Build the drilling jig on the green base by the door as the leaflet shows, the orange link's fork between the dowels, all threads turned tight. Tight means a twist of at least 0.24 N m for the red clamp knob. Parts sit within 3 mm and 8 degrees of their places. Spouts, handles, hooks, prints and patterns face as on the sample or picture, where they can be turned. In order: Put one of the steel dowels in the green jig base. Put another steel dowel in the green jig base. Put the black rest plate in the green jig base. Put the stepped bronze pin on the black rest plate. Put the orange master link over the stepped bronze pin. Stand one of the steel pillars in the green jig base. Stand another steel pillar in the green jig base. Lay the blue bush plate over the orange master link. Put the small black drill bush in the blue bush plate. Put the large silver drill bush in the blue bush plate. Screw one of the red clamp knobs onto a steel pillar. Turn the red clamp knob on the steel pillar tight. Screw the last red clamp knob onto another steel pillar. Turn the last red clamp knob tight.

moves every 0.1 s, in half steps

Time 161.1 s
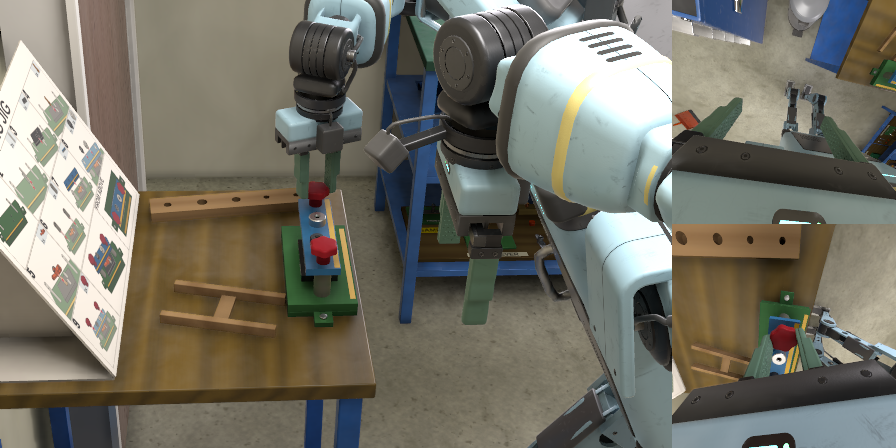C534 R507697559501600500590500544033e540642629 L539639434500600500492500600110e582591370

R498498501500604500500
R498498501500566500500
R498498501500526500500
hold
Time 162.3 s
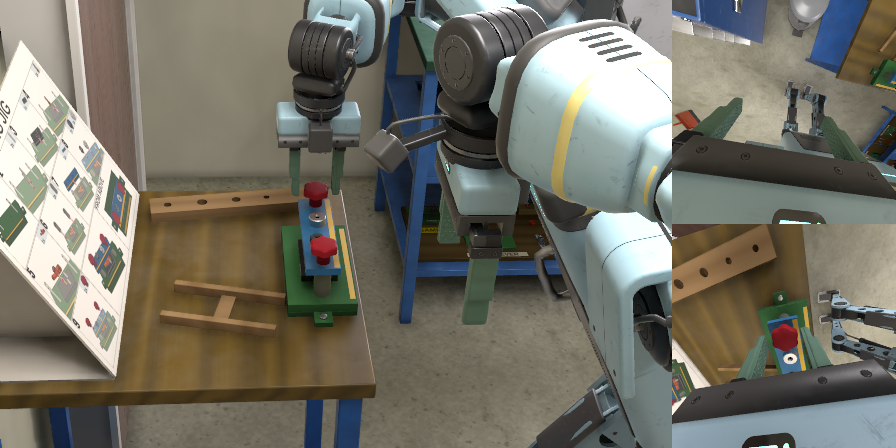C534 R507696559500600500598500518046e540642629 L539639434500600500492500600110e582591370

R501500502500398500500
R500500500500394500500
R500502500500394500500
R500500500500394500500e500498500
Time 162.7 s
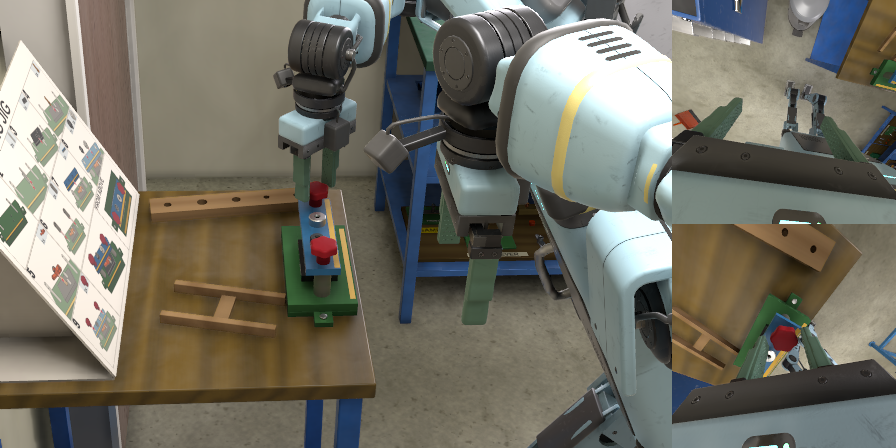C534 R507696559501600500558500582046e540642629 L539639434500600500492500600110e582590370

R500500500500394500500
R499498498500394500500
R500500500500392500500
R500500500500392500500e501496502
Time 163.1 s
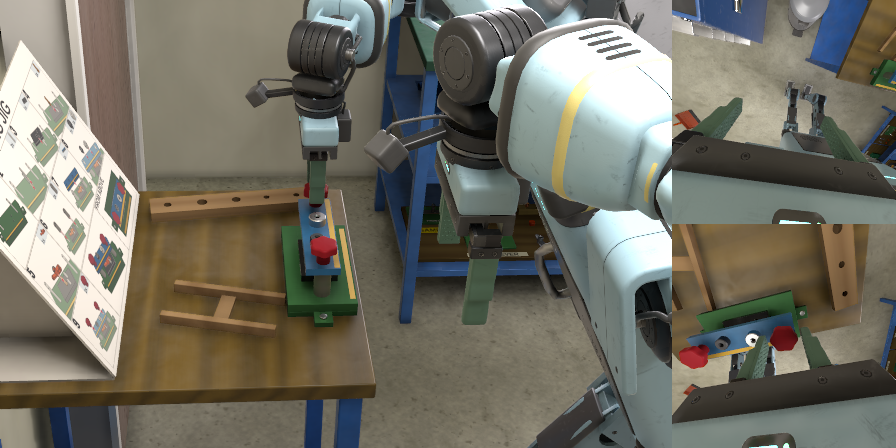C534 R507696559501600500483500598046e540642629 L539639434500600500492500600110e582590370

R500500500500394500500
R500498500500394500500
R500500500500394500500
R500500500498394501500
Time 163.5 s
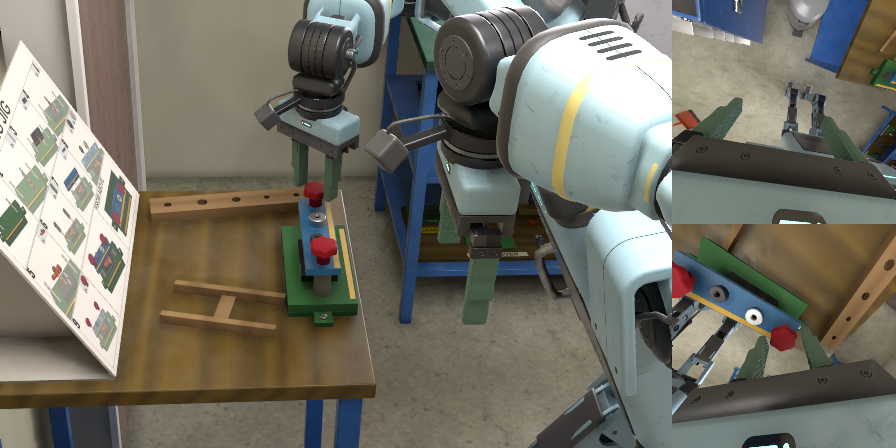C534 R507696559501600500424500565046e539642629 L539639434500600500492500600110e582590370

R500500500500394500500e501498502
R500500500500400500500
R500500500500438500500
R500500500500476500500
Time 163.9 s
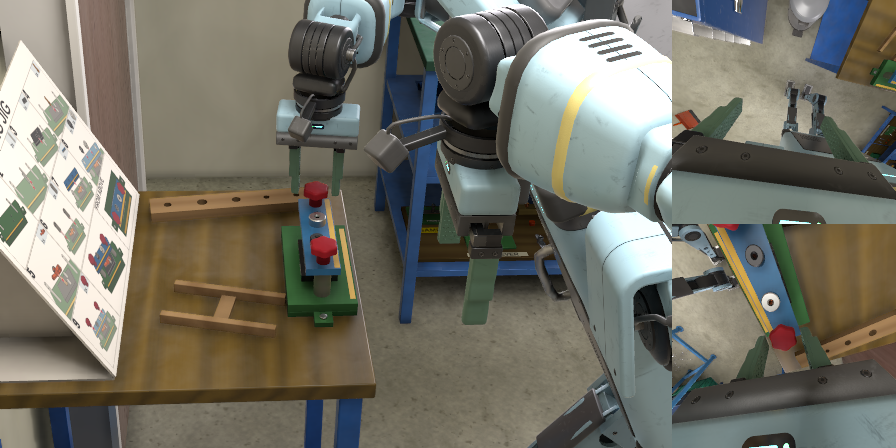C534 R507696559500600500400500504046e540642629 L539639434500600500492500600110e582591370

hold
R500500500500500500460
R500500500500502500460
R500500500500502500460
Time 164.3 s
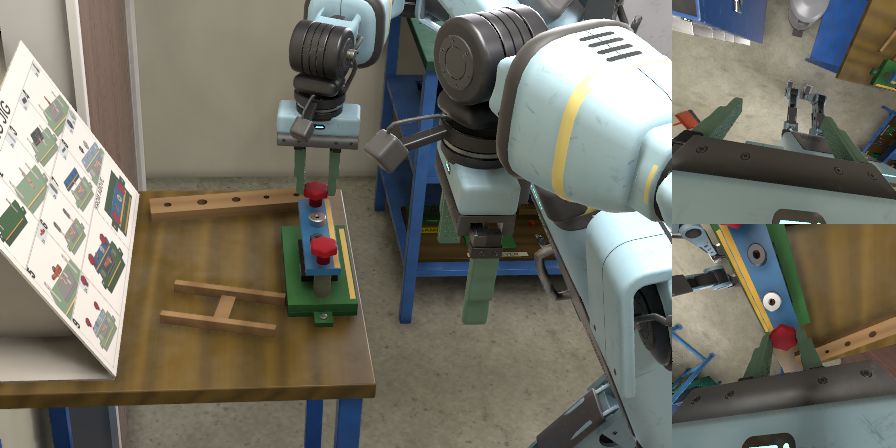C534 R507696559501600500400501504033e540642629 L539639434500600500492500600110e582591370

R498500501500500500490
R498500501500506500490
R498500501500540500490
R498500501500576500500
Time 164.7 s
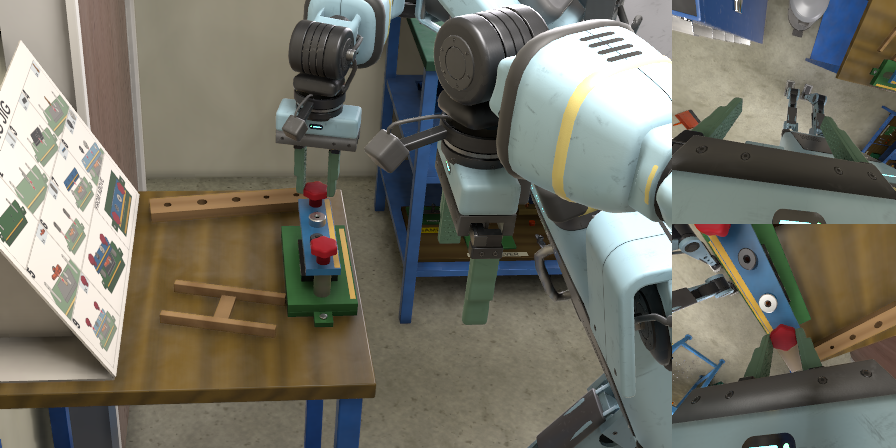C534 R507696559501600500403501523032e540642629 L539639434500600500492500600110e582591370

R498500501500594500500e499496498
R498500501500598500500
R498500501500600500500
R498500501500596500500e499498498
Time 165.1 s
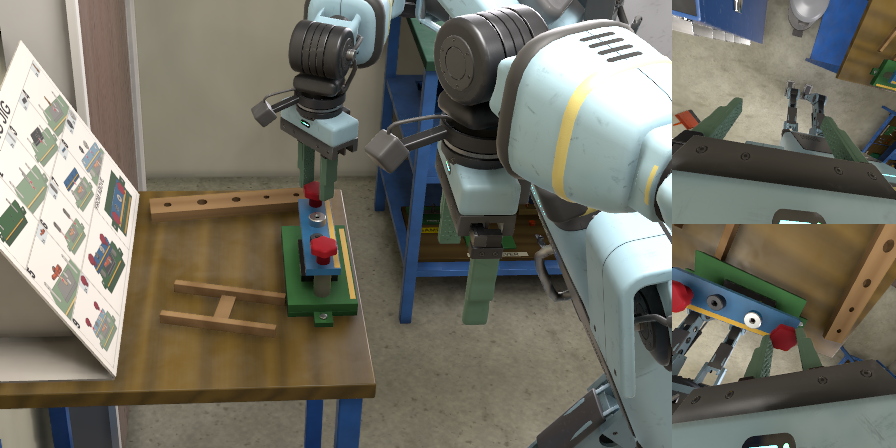C534 R507696559501600500441501581032e540642629 L539639434500600500492500600110e582591370

R498500501500582500500
R498500501500562500500
R498500501500536500500
hold
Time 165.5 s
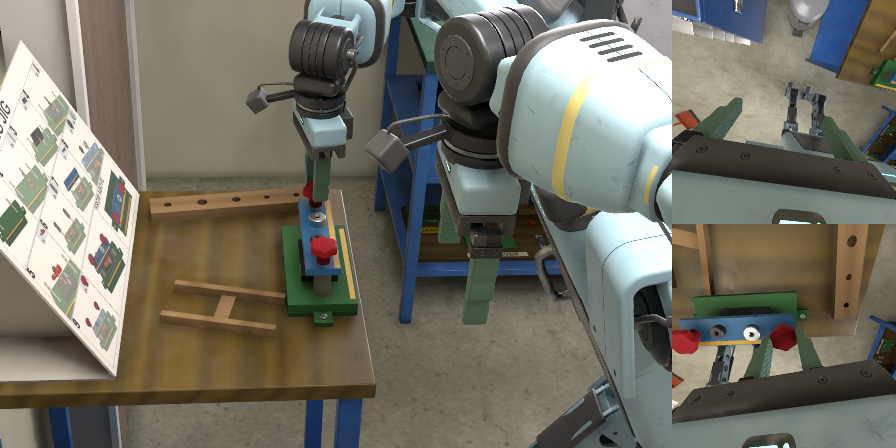C534 R507696559501600500475500597032e540642629 L539639434500600500492500600110e582591370

hold
R498498501500548500500
R498498501500586500500e499496498
R498498501500566500500
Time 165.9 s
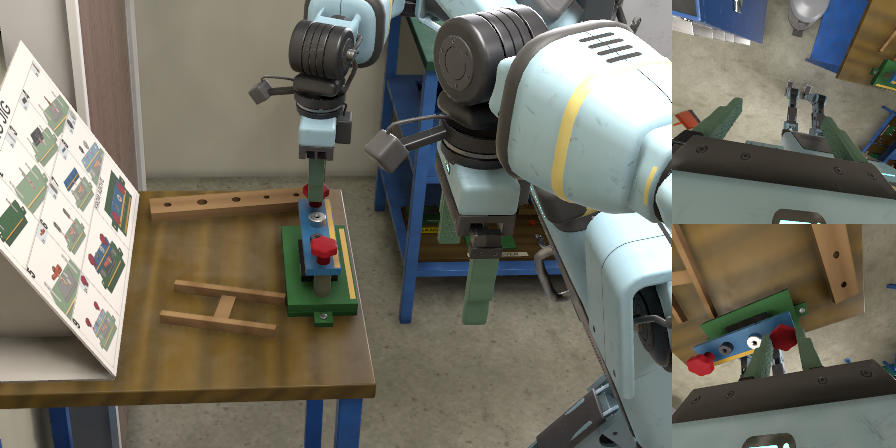C534 R507696559501600500511500599032e540642629 L539639434500600500492500600110e582591370

R498498501500526500500
hold
hold
R498498501500546500500
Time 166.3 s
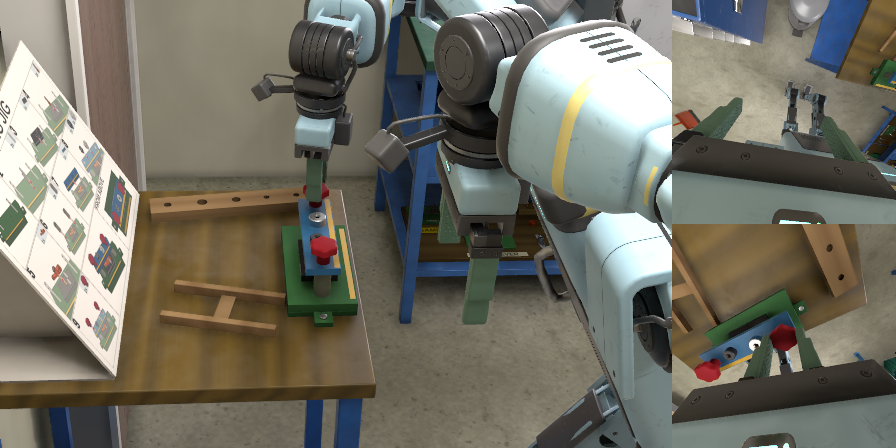C534 R507696559501600500520500598032e540642629 L539639434500600500492500600110e582591370

R498498501500586500500
R498498501500566500500
R496498502500526500500e498494496
hold
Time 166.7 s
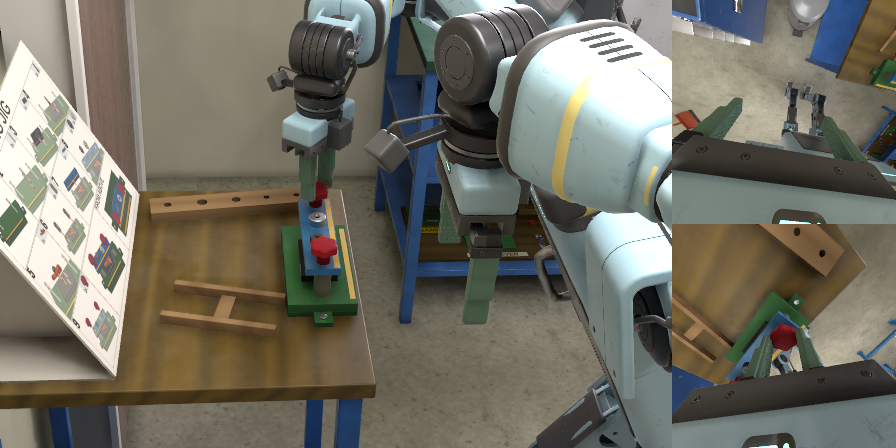C534 R507696559501600499555500584032e540642629 L539639434500600500492500600110e582591370

hold
R498498501500546500500
R498498501503586501500
R498498501502566499500
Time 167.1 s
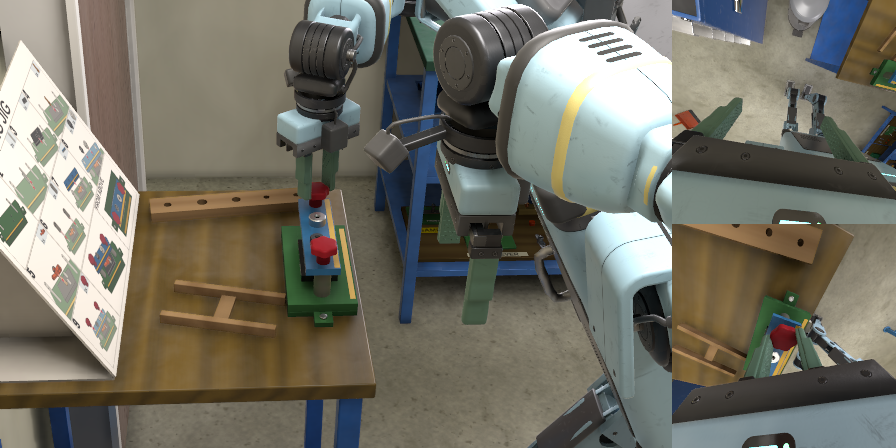C534 R507696559501600499581500558032e540642629 L539639434500600500492500600110e582591370

R498498501500526500500
hold
hold
R498498501502548499500e496492497
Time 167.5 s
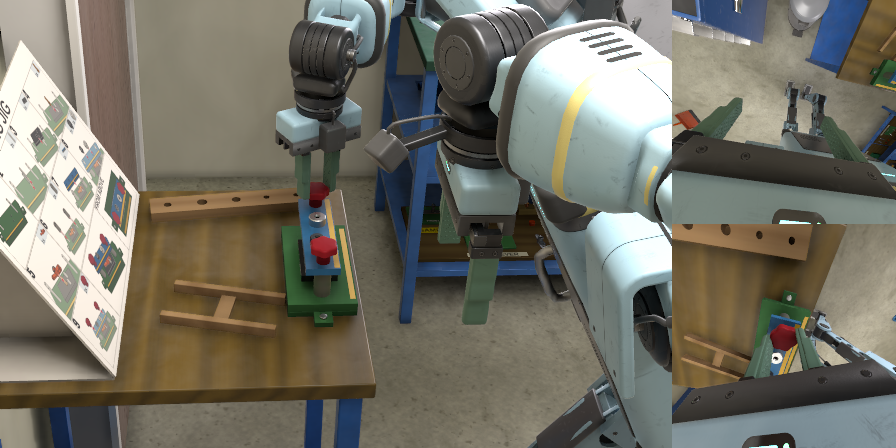C534 R507696559501600499586500551032e540642629 L539639434500600500492500600110e582591370

R498498501502586499500
R498498501502566499500
R499498503502526499500
hold
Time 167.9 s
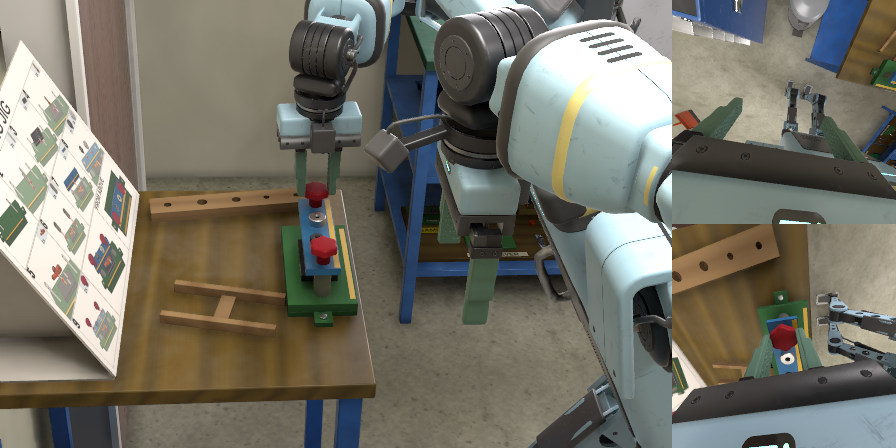C534 R507696559500600499599500515032e540641629 L539639433500600500492500600110e582591370

hold
R498498501502500499513
hold
hold
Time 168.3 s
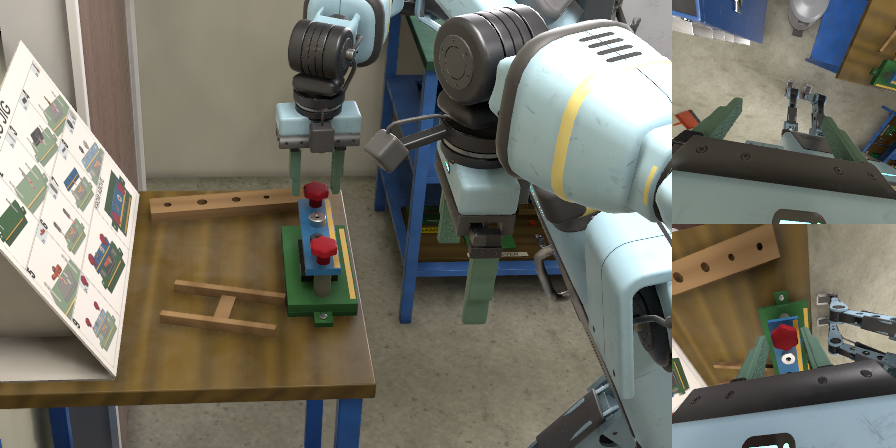C534 R507696559501600500599499515045e540641629 L539639434500600500492500600110e582591370

hold
R501500502500494500500
R501500502500462500500
R500500500500426500500
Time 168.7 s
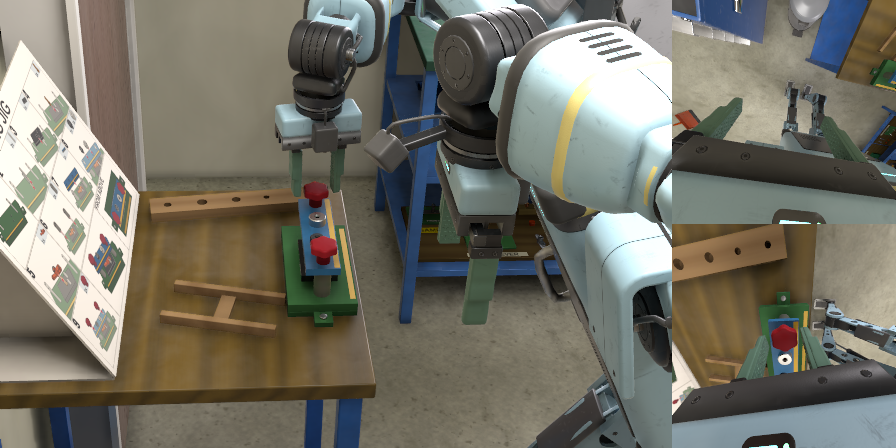C534 R507696559501600500594499534045e540642629 L539639434500600500492500600110e582591370

R500500500500410500500e499496498
R500500500500406500500
R500500500500406500500
R500502500500412500500
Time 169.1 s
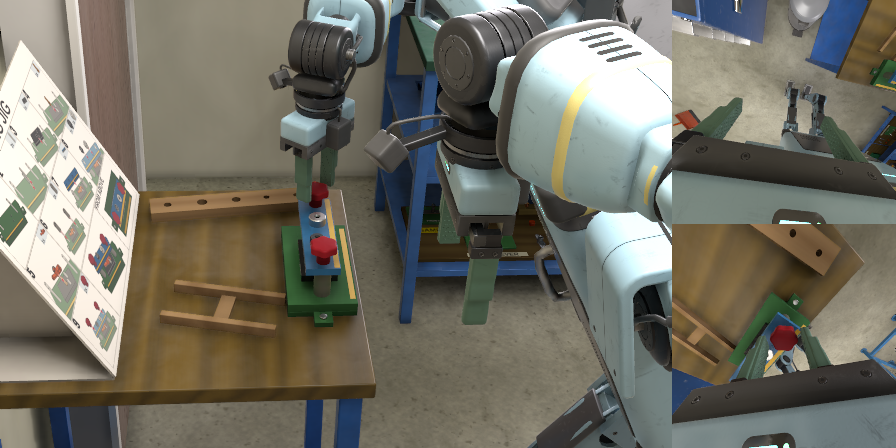C534 R507696559501600500552500586045e540642629 L539639434500600500492500600110e582591370

R500500500500444500500
R500500500500478500500
hold
R500500500500502500460
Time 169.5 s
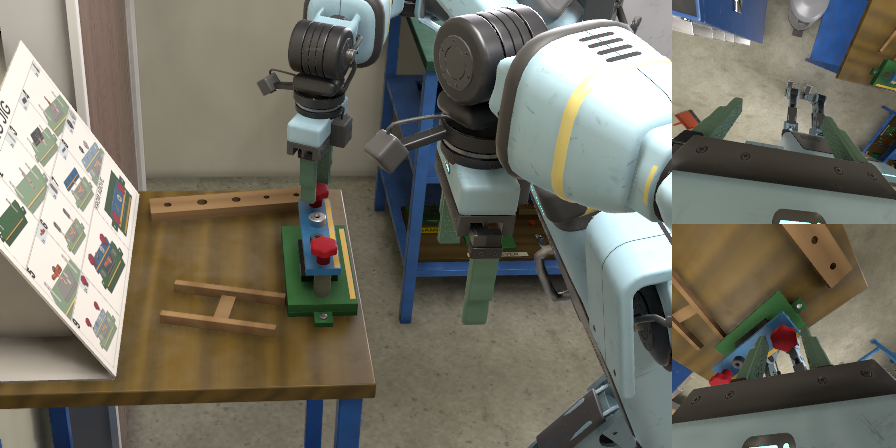C534 R507696559501600500536500593045e540642629 L539639434500600500492500600110e582591370

R500500500500502500460
R500500500500500500460
R500500500500500500490
R500500500500508500490
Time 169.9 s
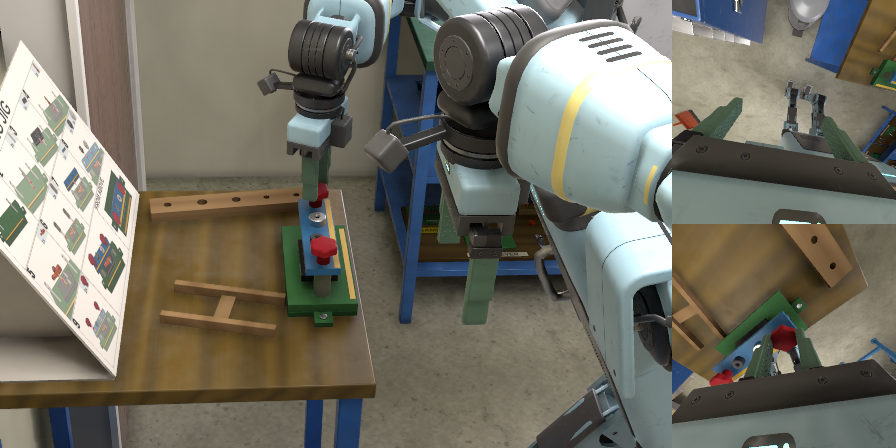C534 R507696559501600500536500593032e540642629 L539639434500600500492500600110e582591370

R500500500500546500490e500494500
R500500500500580500490
R500500500500564500500
hold
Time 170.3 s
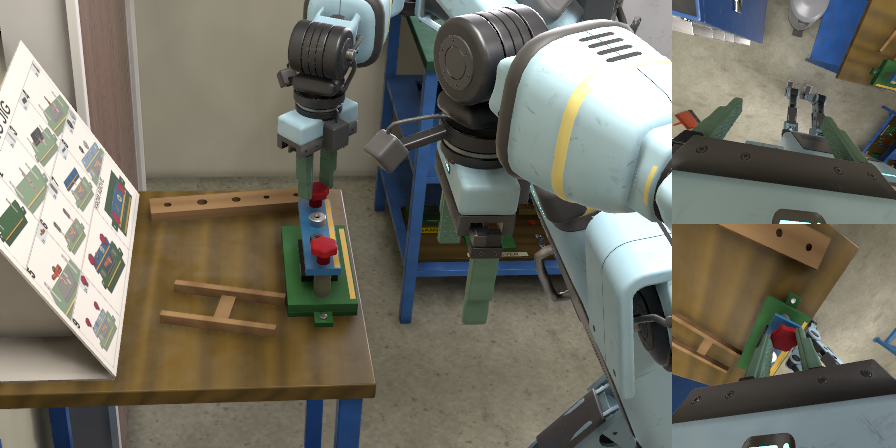C534 R507696559501600500570499572032e540642629 L539639434500600500492500600110e582591370

hold
hold
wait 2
R500500500500546500500
R500500500500586500500
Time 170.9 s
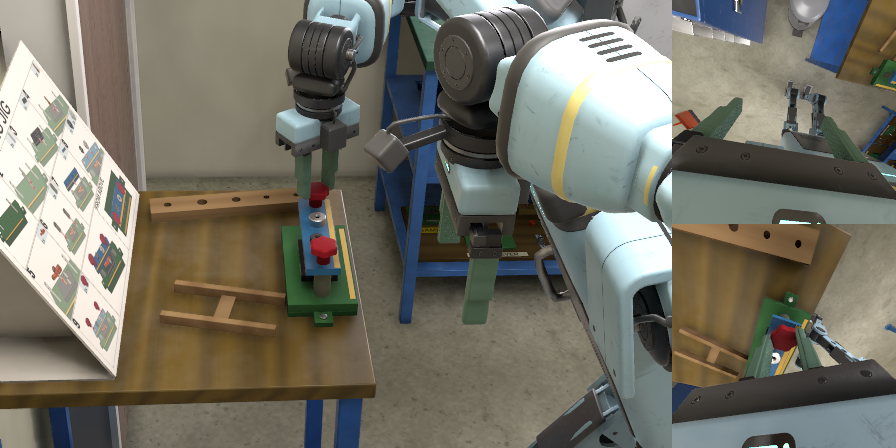C534 R507696559501600500579499561032e540642629 L539639434500600500492500600110e582591370

R500500500500566500500
R500500500500524500500
hold
hold
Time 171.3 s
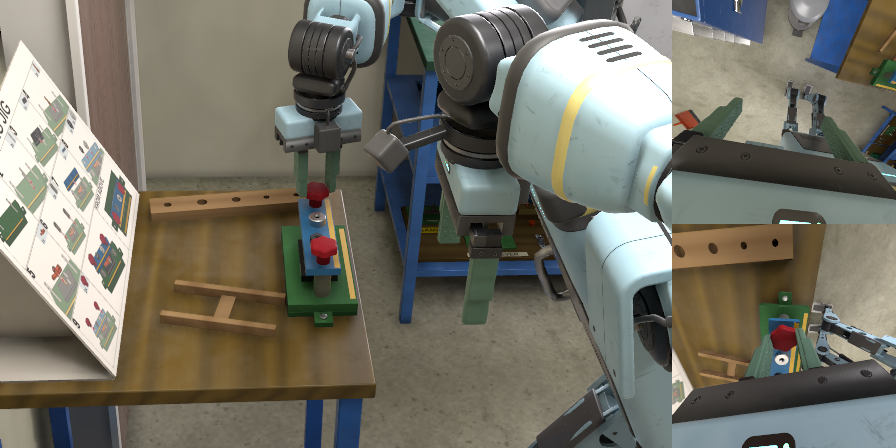C534 R507696559501600500593499536032e540642629 L539639434500600500492500600110e582591370

R499500498500548500500e501490502
R499500498500586500500
R499500498500566500500
R499500498500528500500
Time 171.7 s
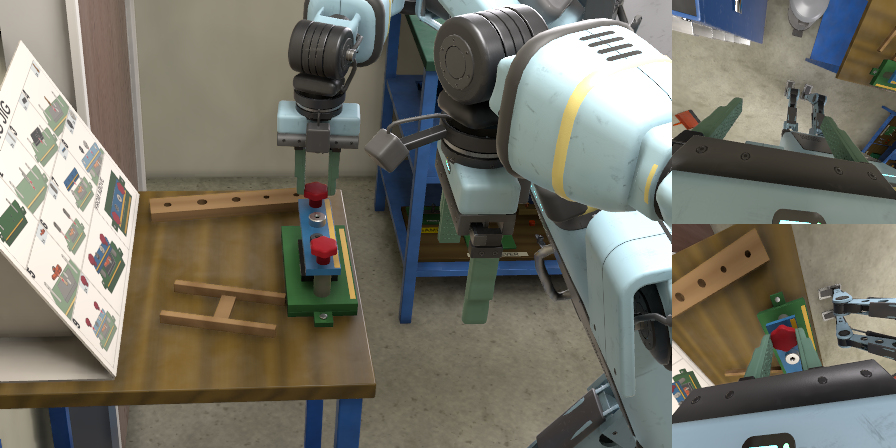C534 R507696559501600500600499498032e540641629 L539639434500600500492500600110e582591370

hold
hold
R497500499500506500513
hold
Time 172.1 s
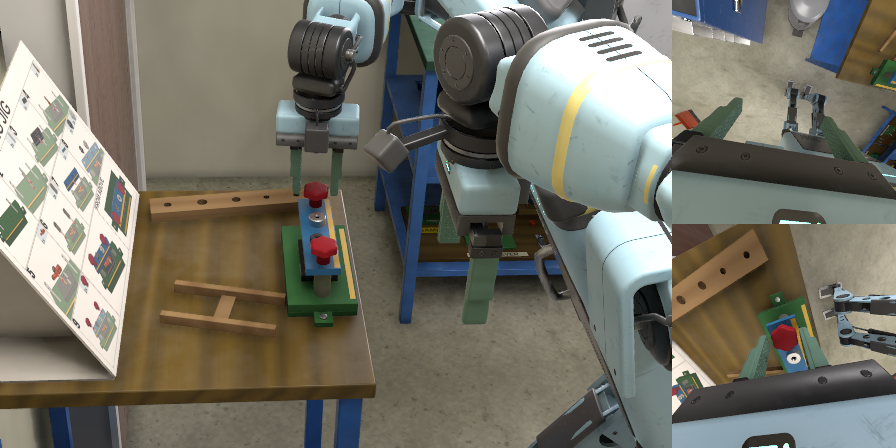C534 R507696559501600500600499496045e539641629 L539639434500600500492500600110e582591370

R500500500
hold
R501496502
R500476500500498500500
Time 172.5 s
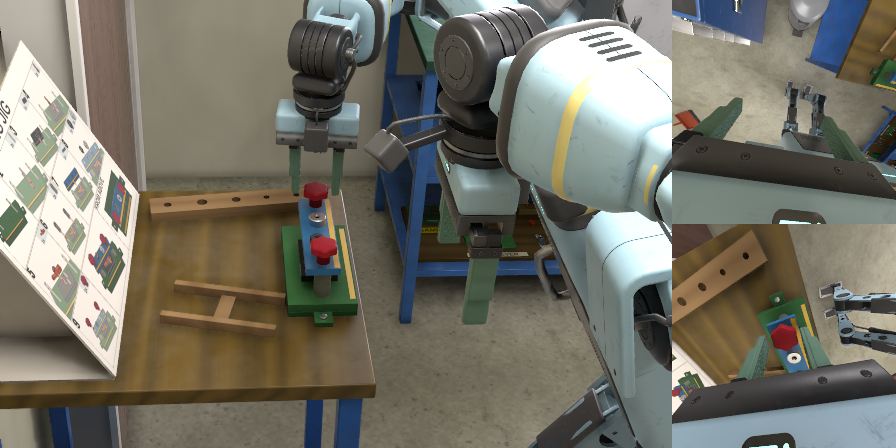C534 R507696559501600500600499494045e540641629 L539639434500600500492500600110e582591370

R503452501500494500500
R514428511500488500500
R529416528500484500500
R546422544500484500500
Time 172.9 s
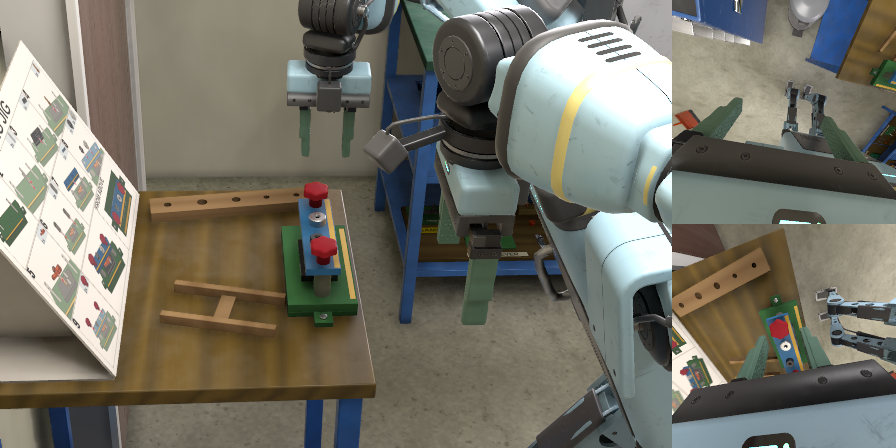C534 R511680563500600500600500504045e543637631 L539639433500600500492500600110e582591370

R557438552500486500500
R550454547500490500500
R534470532500492500500
R517486516
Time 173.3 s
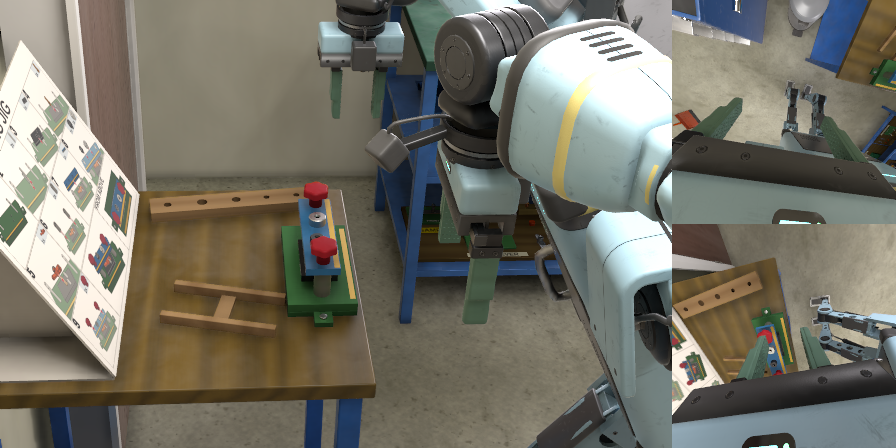C534 R521671572500600500599500511045e556637636 L539639434500600500492500600110e582591370

R504496505
hold
hold
hold
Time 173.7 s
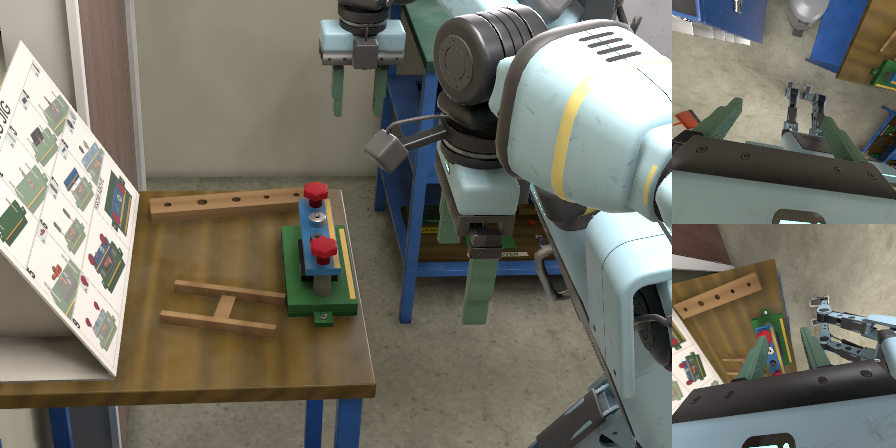C534 R521671572500600500599500511045e557637637 L539639434500600500492500600110e582591370

hold
hold
hold
hold
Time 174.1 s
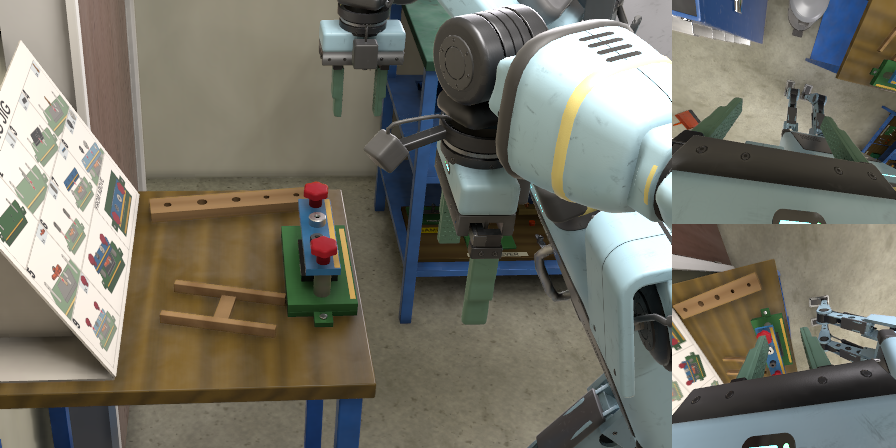C534 R521671572500600500599500511045e557637637 L539639434500600500492500600110e582591370

hold
hold
hold
hold
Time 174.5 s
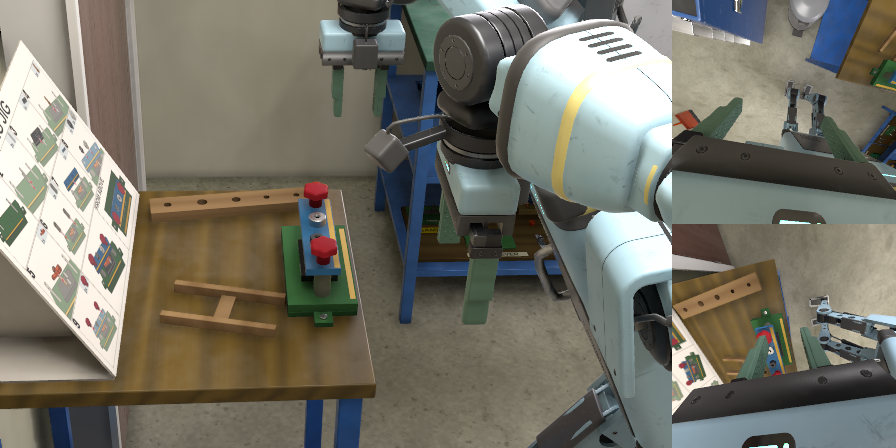C534 R521671572500600500599500511045e557637637 L539639434500600500492500600110e582591370

done
